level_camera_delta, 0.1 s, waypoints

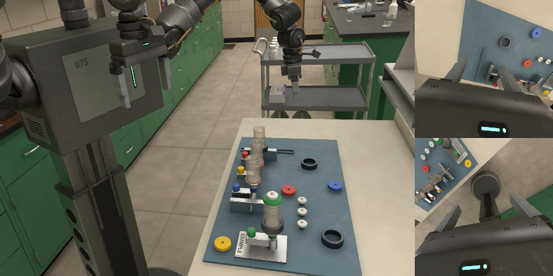R -154 244 702, 0 100 0, -62 0 -78, 110. L 293 474 1214, 10 99 -4, -18 -2 -98, 73. Camera 738, -4 46 89, 100 9 0

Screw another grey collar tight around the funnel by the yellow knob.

R500500500500500500500 L492508528496486501500
